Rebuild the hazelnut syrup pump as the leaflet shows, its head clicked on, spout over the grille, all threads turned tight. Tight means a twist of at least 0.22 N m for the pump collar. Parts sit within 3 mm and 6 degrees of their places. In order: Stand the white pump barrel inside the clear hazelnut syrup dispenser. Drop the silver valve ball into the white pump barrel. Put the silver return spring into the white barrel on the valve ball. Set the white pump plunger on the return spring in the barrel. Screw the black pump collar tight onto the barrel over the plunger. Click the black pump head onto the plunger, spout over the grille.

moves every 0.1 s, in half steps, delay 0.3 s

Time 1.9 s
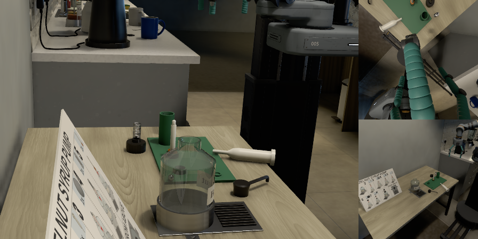C517 R530527592499600500402499480128e572441631

hold
R500504500
R500518500e500518500
R500534500e500536500
R500546500e500544500
R500552500e499542498
R500550500e499542498
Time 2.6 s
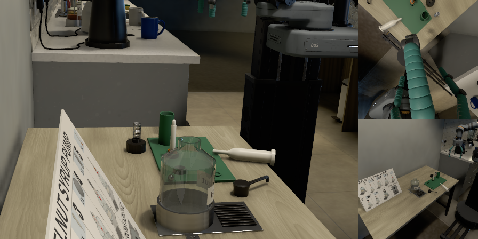C517 R530531592499600500402499480128e571444631

R500542500e500542500
R500540500e501542502
R500540500e500542500
R500536500e501540502
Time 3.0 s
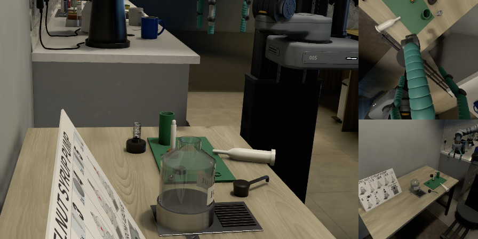C517 R530542592500600500402500480128e571454631

R500524500e502538503
hold
hold
hold
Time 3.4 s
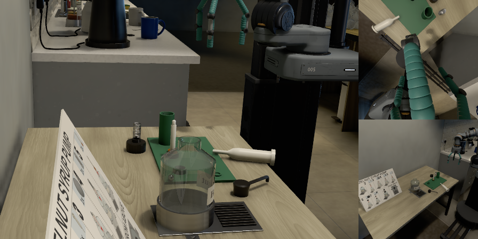C517 R530549592499600500402499480128e572463631

hold
hold
R510514486500502500460
R522530472500506500460
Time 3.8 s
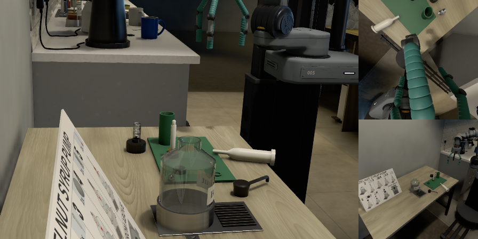C517 R530549592499600500402499480128e572463631

R536546456500508500460
R546558445500512500460
R551564439500512500460
R553564435500512500460
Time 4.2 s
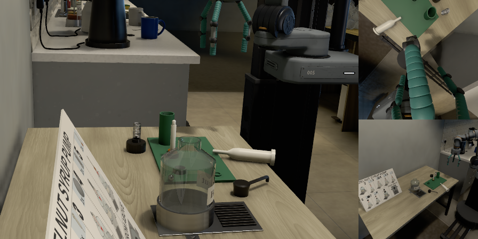C517 R534555586500600500401500484115e572463627

R555564434498512501460
R556564431498512501464
R556560431498512501500
R557558430497512499500
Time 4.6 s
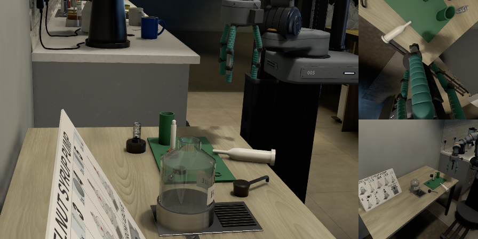C517 R545569572500600501400500493079e572465613

R557556430497512499500
R555556430498514501500
R549562436498514501500
R540566448497512499500
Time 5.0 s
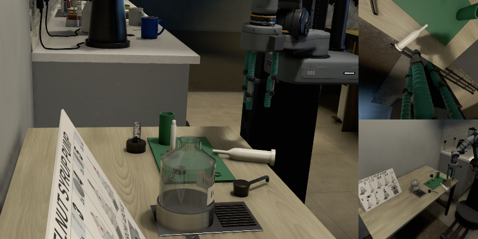C517 R558582557500600501400500502052e574468595

R525556468497508499500
R510538486497506499500
R502520496
R500508500
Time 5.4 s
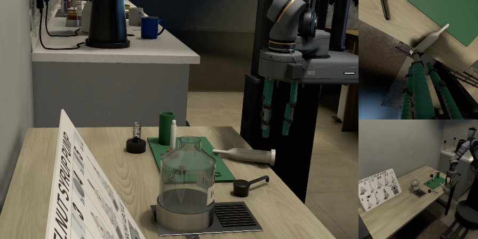C517 R566596546500600502401499511052e577476579

R500502500
hold
hold
R502518499
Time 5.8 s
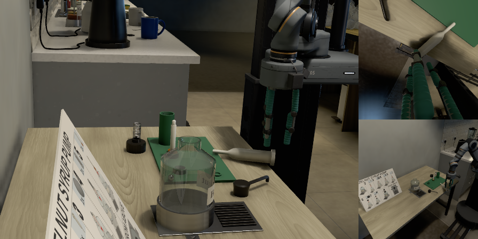C517 R567599545500600500401500513052e577477577

R501536497498500501500
R501546497
R502546499
R501538502
R500526500
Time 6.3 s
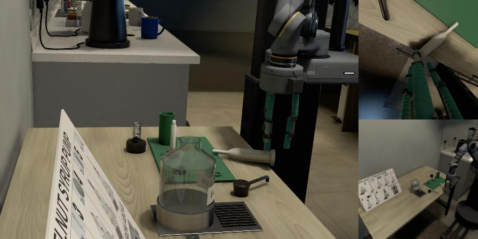C517 R567604545500600500401500513052e575481573

R500512500
hold
hold
hold
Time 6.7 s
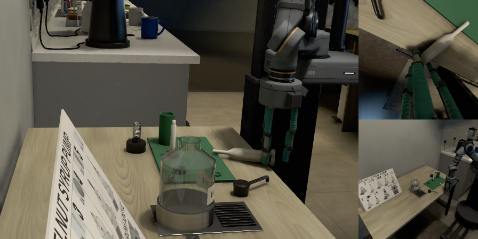C517 R567611545500600500401500513052e574484569

R498500501500500500475
hold
R500500500
hold
hold
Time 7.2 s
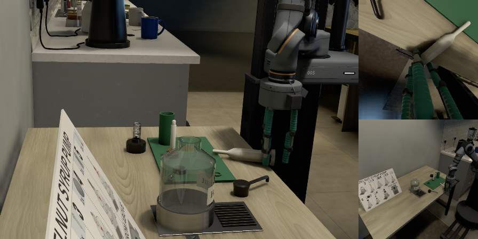C517 R567611545499600500401500513047e574484569

hold
hold
hold
hold
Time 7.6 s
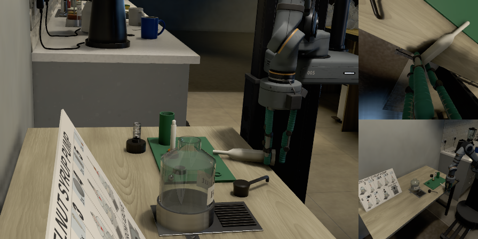C517 R567611545500600500401500513036e574484569

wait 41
R500492500
R500476500
R500454500
R500434500
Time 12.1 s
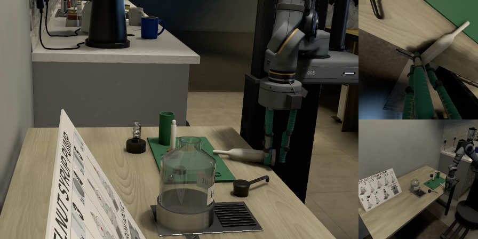C517 R567611545500600500401500513035e574484569

R500420500
R499412498
R501414497
R502420499502500499500
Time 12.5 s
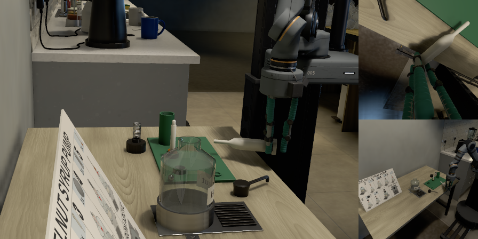C517 R567599545499600499401499513035e577476579

R502436499
R500456500
R500476500
R499490498
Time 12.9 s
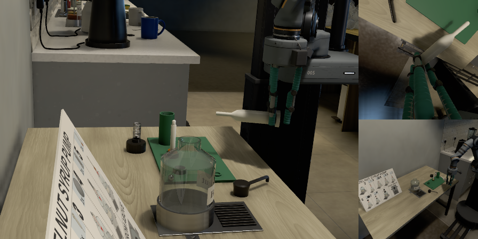C517 R567581545500600499401500513035e581470589

R499496498
hold
hold
hold
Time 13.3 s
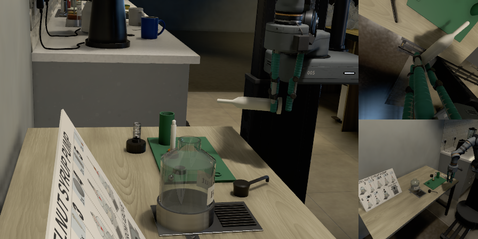C517 R567576545500600500401500513035e581469591

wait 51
B501500499
B502500498
B503500496
B505500494
B506500493
